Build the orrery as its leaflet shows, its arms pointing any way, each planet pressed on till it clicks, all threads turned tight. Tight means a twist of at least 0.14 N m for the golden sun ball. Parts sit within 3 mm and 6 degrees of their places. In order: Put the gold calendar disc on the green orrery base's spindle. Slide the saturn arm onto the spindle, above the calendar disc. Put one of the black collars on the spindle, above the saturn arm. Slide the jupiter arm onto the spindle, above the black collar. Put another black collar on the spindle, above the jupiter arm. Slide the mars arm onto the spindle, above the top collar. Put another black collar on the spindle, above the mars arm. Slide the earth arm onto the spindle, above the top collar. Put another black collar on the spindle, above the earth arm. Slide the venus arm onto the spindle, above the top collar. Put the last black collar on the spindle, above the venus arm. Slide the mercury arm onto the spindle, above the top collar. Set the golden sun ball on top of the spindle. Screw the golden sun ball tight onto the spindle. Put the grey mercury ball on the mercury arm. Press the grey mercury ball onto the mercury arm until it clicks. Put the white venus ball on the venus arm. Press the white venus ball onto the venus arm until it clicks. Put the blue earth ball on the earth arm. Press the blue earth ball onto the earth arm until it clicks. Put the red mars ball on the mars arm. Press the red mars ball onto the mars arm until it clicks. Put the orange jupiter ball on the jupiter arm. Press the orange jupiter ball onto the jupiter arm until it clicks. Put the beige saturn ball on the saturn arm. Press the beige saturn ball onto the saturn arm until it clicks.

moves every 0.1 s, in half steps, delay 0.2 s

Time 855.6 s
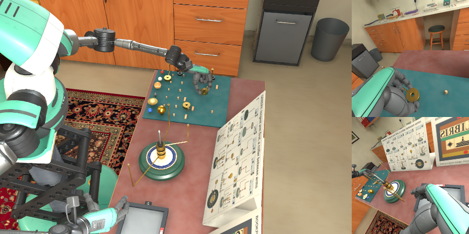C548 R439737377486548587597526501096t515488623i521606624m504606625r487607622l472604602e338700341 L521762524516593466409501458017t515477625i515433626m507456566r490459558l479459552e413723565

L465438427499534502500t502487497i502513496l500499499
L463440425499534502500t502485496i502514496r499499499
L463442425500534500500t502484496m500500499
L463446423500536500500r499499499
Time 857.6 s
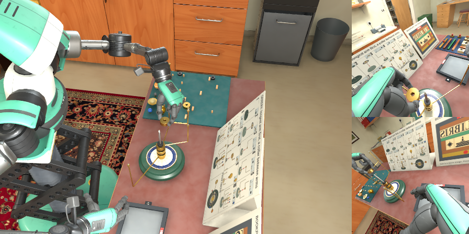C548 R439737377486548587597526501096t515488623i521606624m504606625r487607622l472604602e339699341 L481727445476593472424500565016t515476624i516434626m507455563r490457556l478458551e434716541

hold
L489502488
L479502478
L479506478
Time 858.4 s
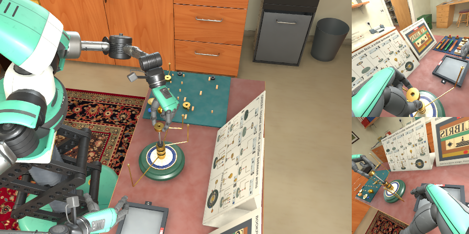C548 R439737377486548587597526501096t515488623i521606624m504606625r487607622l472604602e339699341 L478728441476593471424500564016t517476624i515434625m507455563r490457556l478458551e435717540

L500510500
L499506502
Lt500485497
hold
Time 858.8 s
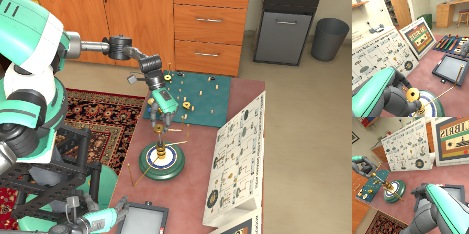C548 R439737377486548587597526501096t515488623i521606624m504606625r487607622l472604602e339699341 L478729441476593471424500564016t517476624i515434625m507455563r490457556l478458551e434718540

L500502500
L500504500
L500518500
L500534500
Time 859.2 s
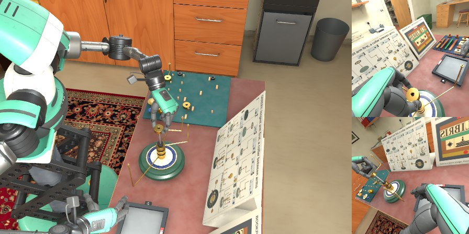C548 R439737377486548587597526501096t515488623i521606624m504606625r487607622l472604602e339699341 L478730441476593471424500564016t516476624i515434625m507455563r490457556l478458551e434718540

L500550500
L499558502e491516508
L499556502
L499546502
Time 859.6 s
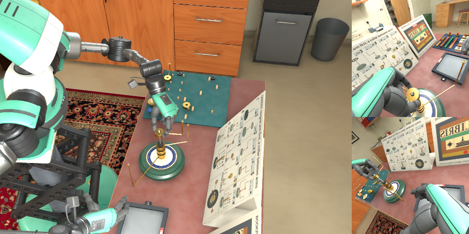C548 R439737377486548587597526501096t515488623i521606624m504606625r487607622l472604602e339699341 L478738441476593471424500564016t516476624i515434625m507455563r490457556l478458551e432722541

L499536502
L499524502
L499512502
hold
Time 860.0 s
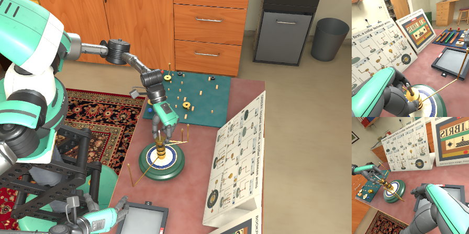C548 R439737377486548587597526501096t515488623i521606624m504606625r487607622l472604602e338700341 L477746441476593471424500564016t516475624i515433625m507455563r490457556l478458551e430725542

hold
Lt501487497i502513497
Lt500498500i500500501m500500502
Lt500511502i499481502m500501505r500501502l501501501
L500504500t500527501i499470500m500501509r500501503l500500503
Lt499531499i499469498m500501505r500503507l500501504
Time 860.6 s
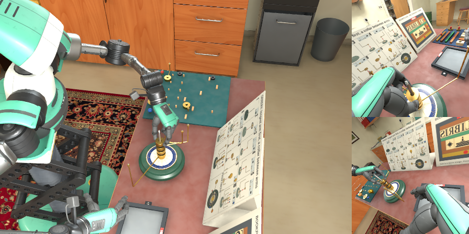C548 R439737377486548587597526501096t515488623i521606624m504606625r487607622l472604602e339700341 L477747441476593471423500564019t516477625i514429627m507456565r490457556l478458551e430725542

Lt500527497i502479497m500500506r500502507l501502506
Lt500514497i502489497m500500504r500501506l501502505
Lt500507498
Lr500500502l500500502
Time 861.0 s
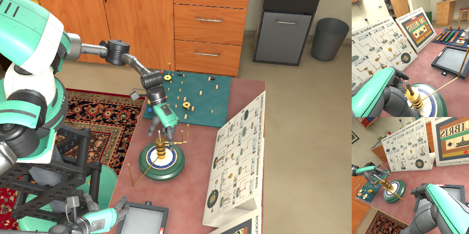C548 R439737377486548587597526501096t515488623i521606624m504606625r487607622l472604602e339700341 L477747441476593471423500564069t515510624i515396624m507457573r490460564l479460558e430725542

Lr500500501
hold
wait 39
L500478500t500491502i500502501
L499452502t500486502i500508501
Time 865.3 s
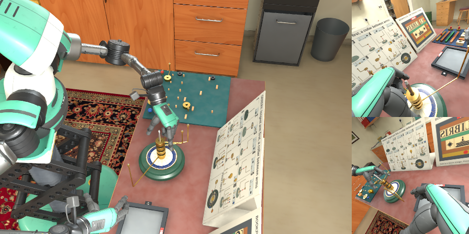C548 R439737377486548587597526501096t515488623i521606624m504606625r487607622l472604602e339700341 L477747441476593471423500564070t515512623i515398625m507457574r490460566l479460559e430725542

L499436504502498501500t500485499i500511500
L502432510502496501500t500488494i500510497
L507430526500486500500t500489488i500509491
L507438545500476500500t501489485i500511484
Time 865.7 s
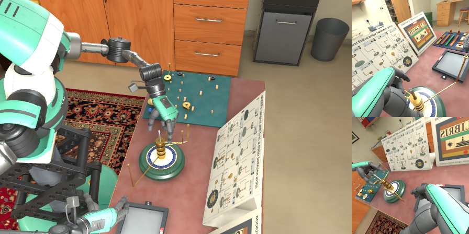C548 R439737377486548587597526501096t515488623i521606624m504606625r487607622l472604602e339700341 L478735442476593471422500563047t515496623i516410625m507457574r490460566l479460559e433720541

L510460560500468500500t501489488i501511485
L513484566500466500500t500494493i501510490e479484547
L516498568500464500500t500497497i500503497
L516504568500462500500t500496499i500503499
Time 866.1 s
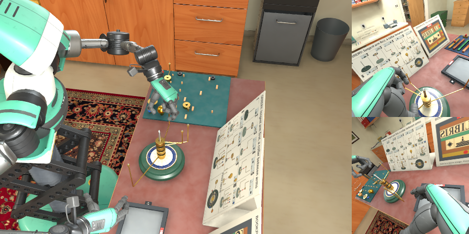C548 R439737377486548587597526501096t515488623i521606624m504606625r487607622l472604602e339700341 L480725453483593467411500545027t516483608i516424608m507457574r490460566l479460559e430716549

L516508568500462500500
L519510568502462501500t500498500i500502500
L522512568503462500500i500502500
L522514568503462500500t501497499i501505499m500500498r500500498l500500498
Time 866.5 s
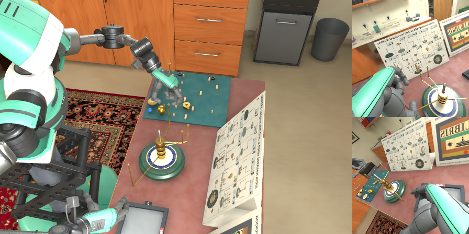C548 R439737377486548587597526501096t515488623i521606624m504606625r487607622l472604602e339700341 L484726468493593464402500518023t516479607i516427607m507457574r490460566l479460559e424716558

L523514566500464500500t500501500i500501500m499500500r500499500l500501500
L526516566500464500500t500497499i500503499m500500499r500500499l500500499
L529518565500462500500t500501500i500497500m500500501r500500501l500500501
L529520565502462501500i500498500m500500501e486492517
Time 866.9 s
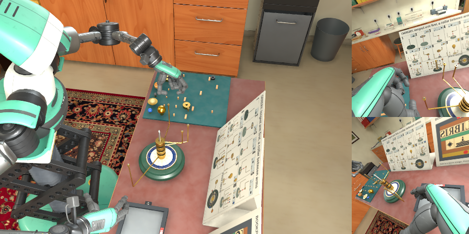C548 R439737377486548587597526501096t515488623i521606624m504606625r487607622l472604602e339700341 L490729482503593464400500490020t516478606i517430607m506457573r490460565l479461559e419716564

L529522565503462500500
L530522564501462498500
L533524564500462500500
L536526563500462500500
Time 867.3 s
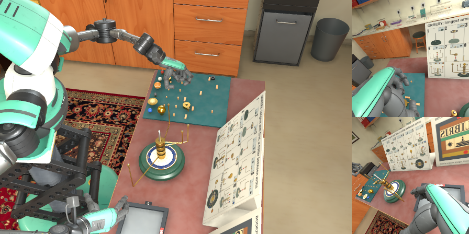C548 R439737377486548587597526501096t515488623i521606624m504606625r487607622l472604602e339700341 L496733497513593467407500463021t517479606i517428607m506457574r490460566l478461559e415716567

L536528563502462501500
L537530562502462501500
L540530562501462498500
L540532562501462498500e510500490
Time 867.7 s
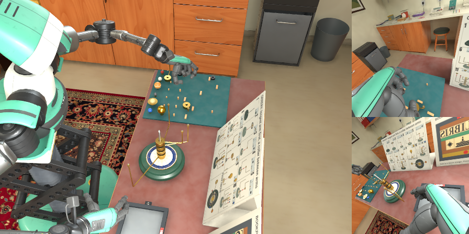C548 R439737377486548587597526501096t515488623i521606624m504606625r487607622l472604602e339700341 L505738510521594472421499438022t517479606i517428607m506457574r490460566l478461559e415717566

L540534562502462501500
L543534561502462501500
L544536563501462498500
L546538561501462498500
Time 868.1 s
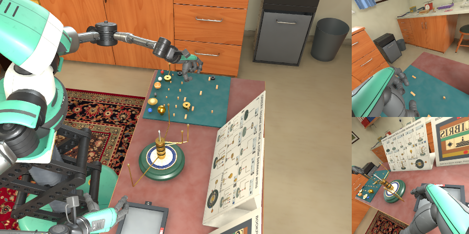C548 R439737377486548587597526501096t515488623i521606624m504606625r487607622l472604602e338699341 L514745524528594479442499419022t517479606i517428607m506457574r490460566l478461559e418718563

L547540559500462500500
L550540559500462500500
L551540560501462498500
L551542560503462500500
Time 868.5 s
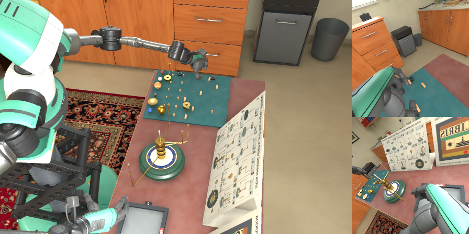C548 R439737377486548587597526501096t515488623i521606624m504606625r487607622l472604602e338699341 L524754538532594488467499406022t517479606i517428607m506457574r490460566l478461559e423720556

L552544559501462498500
L548548555501466498500
L530548543501476498500
L513544529501488498500
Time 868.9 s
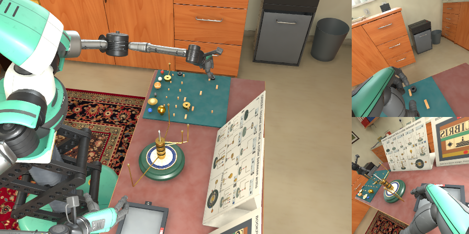C548 R439737377486548586597526501096t515488623i521606624m504606625r487607622l472604602e338699341 L535763551534594497493500400022t517479606i517428607m506457574r490460566l478461559e433718543

L503528515
hold
L500504500500500500500
hold
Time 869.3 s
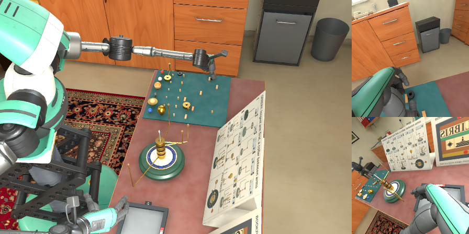C548 R439737377486548587597526501096t515488623i521606624m504606625r487607622l472604602e339699341 L536769555534594500499500400022t517479606i517428607m506457574r490460566l478461559e434718539

L500502500
L499504502
L497520510500498500500
L496536517
L496544517
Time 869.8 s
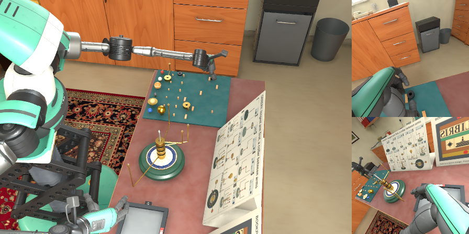C548 R439737377486548587597526501096t515488623i521606624m504606625r487607622l472604602e339699341 L536770555534594500499500400022t517479606i517428607m506457574r490460566l478461559e434719539

L497544513t500497500i500502500
L498538506t500498500
L499530502
L499516502t500499500i500502500
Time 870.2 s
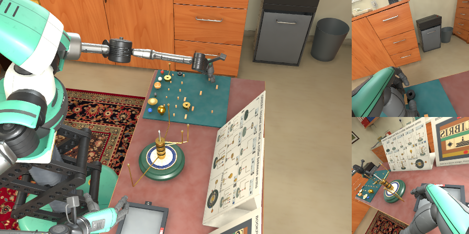C548 R439737377486548587597526501096t515488623i521606624m504606625r487607622l472604602e339700341 L535779559534594500500500400020t517478606i517429607m506457574r490460566l478461559e434721537

Lt501495499i501505499m500500497r500500497l501500498
Lt500500501i500501500m501500500r499500500l501500500
Li500499501m500500501r500500501l500500501
hold
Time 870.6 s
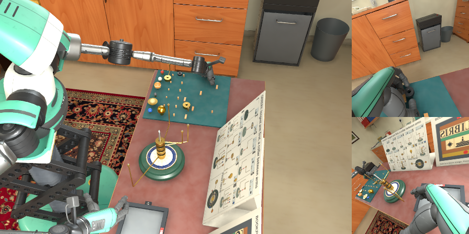C548 R439737377486548587597526501096t515488623i521606624m504606625r487607622l472604602e339699341 L535781559534594500500500400015t517475606i517432607m506457573r490460565l479461558e434722537

hold
L502504501t500496500i500505500
hold
hold
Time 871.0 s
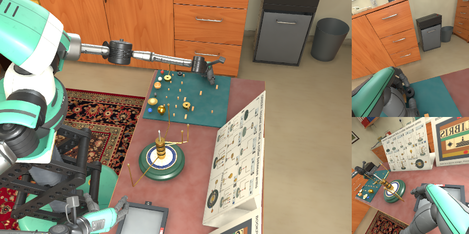C548 R439737377486548587597526501096t515488623i521606624m504606625r487607622l472604602e339699341 L535781559534594500500500400016t517475606i517431608m506457575r490460566l478461560e434722537

L500502503t500497500i501505500
hold
Lt500498500
Lt500500499i500501499m500500499r500500499l501500499
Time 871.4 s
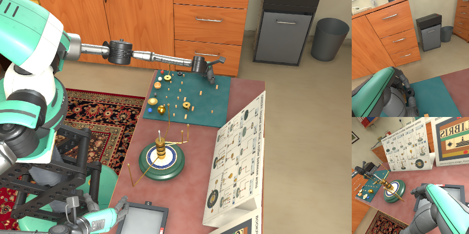C548 R439737377486548587597526501096t515488623i521606624m504606625r487607622l472604602e339700341 L535781559534594500500500400010t517472607i518437608m506457575r490460566l478461560e434722537

Lt500498499i500503498m500500497r500500497l501500498
Ll501500497
L501500498m500500497r500500497
L500484500m500500497r500500497l500500498e500488513
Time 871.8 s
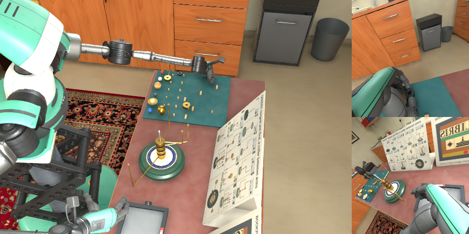C548 R439737377486548587597526501096t515488623i521606624m504606625r487607622l472604602e339700341 L535781559534594500500500400009t518471606i518437608m506457572r490460564l479461558e434722537

L500464497500502500500m500500497l500500498e496486527
L491446482500510500500r500499498
L484440463500520500500
L475442451500530500500
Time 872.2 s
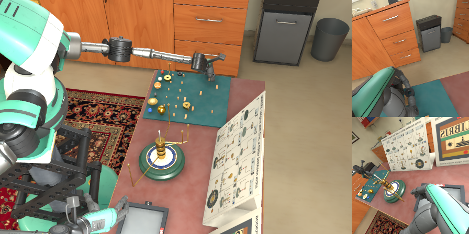C548 R439737377486548587596526501096t515488623i521606624m504606625r487607622l472604602e339700341 L534774558534594499497500400009t518471606i518437608m506457569r490460561l479461556e432720542

L472452443499536502500t500498499i501504499m500499499r500499499l500499499
L470456439499536502500m500499498r500499498
L470458439499536502500t500497499m500499498l500499498
L471460437500538500500i501505498m500500497r499499498l500499498
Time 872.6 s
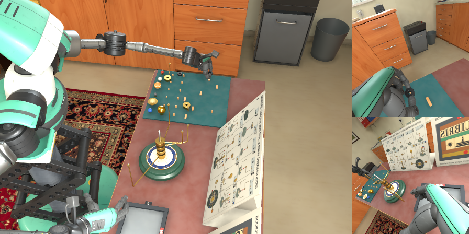C548 R439737377486548587597526501096t515488623i521606624m504606625r487607622l472604602e339700341 L529762546533594491474500404009t518470606i518437608m506456568r490459560l479460555e425721553

L471462437500538500500t500497498m500500497r499499498l500499498e480486530
L471462437499538502500r500499498l500499498
L472462440499538502500m500499498r500499498
L472468440499538502500
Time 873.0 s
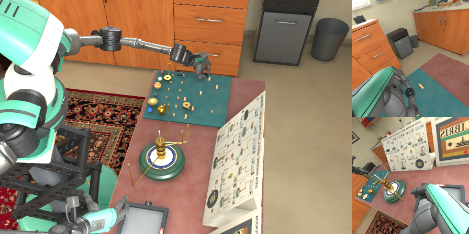C548 R439737377486548587597526501096t515488623i521606624m504606625r487607622l472604602e339699341 L523753532530594483448501414008t518470606i518437608m506456564r490457558l478458552e421719560

L473468439500536500500
L473468439500536500500
L473468439500536500500t499498499
L472472440499538502500t499499499m500501501
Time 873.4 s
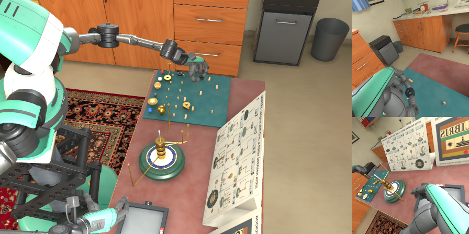C548 R439737377486548587597526501096t515488623i521606624m504606625r487607622l472604602e339699341 L516746519524594476427501431009t518470606i518437608m506455563r490457556l478458551e418718562

L472474440499538502500t499500499i500503498m500501502r500501501l501501501
L472474440500536500500m500501503r500501502l501501502e503486505
L473476439500536500500r500501503
L473478439499536502500m500500502l500501502
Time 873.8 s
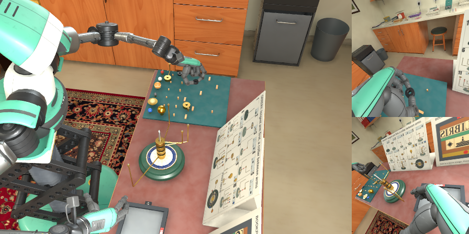C548 R439737377486548587597526501096t515488623i521606624m504606625r487607622l472604602e339700341 L510739506516594470411500454009t518471606i518438608m506456565r490458557l479459552e418716564

L473478439499536502500
L473480439500536500500
L473482439500536500500
L472484440500536500500
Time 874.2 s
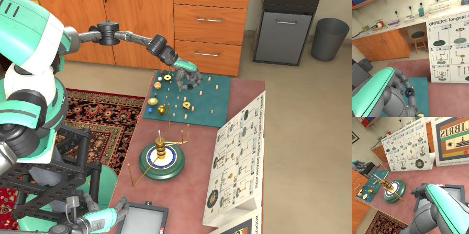C548 R439737377486548587597526501096t515488623i521606624m504606625r487607622l472604602e338700341 L504734492507594467402500479009t518471606i518438608m506456567r490458560l478460554e420716562

L473486439500538500500
L473488439499538502500
L473488439499536502500e517492483
L472490440500536500500
